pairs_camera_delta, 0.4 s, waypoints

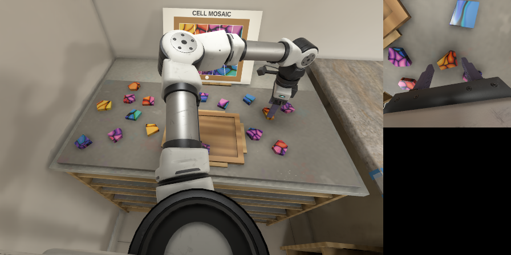R 310 -77 669, 0 60 80, 36 -74 56, 68. Base. Head 5 53. Camera 548, 0 -60 -80

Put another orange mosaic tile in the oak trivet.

position x=-1 y=+12 z=+15 rotation rx=+0.5 ry=+0.5 rz=-0.4 | base forward=+0 left=+0 turn_left=+0.0 | head pan=-0.2 tilt=-0.1
